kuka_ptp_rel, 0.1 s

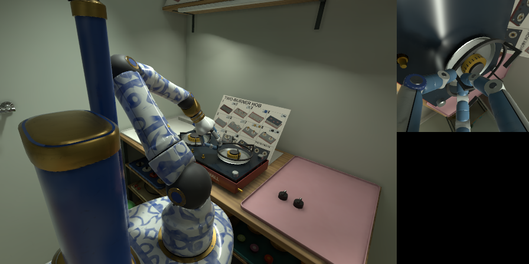R joints -106 43 -76 114 6 47 78, 430 201 133, 43 -43 -79, 57 -55 61, 3, tips 0 -19 146, 4 2 146, -5 2 146. Torso joints 478. Base. Camera -220 -291 527, 67 64 -38, 70 -71 4

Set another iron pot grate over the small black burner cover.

PTP_REL {A1 0.48, A2 0.63, A3 0.75, A4 0.00, A5 0.36, A6 -0.36, A7 0.26}
GRIP(4.4)
